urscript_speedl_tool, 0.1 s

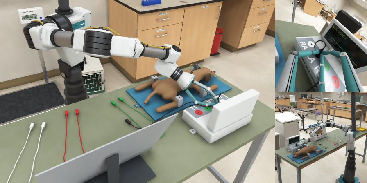R 380 654 833, 82 43 -38, -39 -7 -92, 4, tips 0 -13 196, 5 6 197, -1 5 197. Base. Camera 728, 2 59 81, 100 -3 0

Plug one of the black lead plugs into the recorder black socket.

speedl(in_tool([0.000, 0.000, 0.000, 0.00, 0.00, 0.00]), a=5)
rq_move(169)
set_thumb([0.000, 0.000, 0.000])
set_index([0.000, 0.000, 0.000])
set_middle([0.000, 0.000, 0.000])
set_base([0.000, 0.000, 0.00])
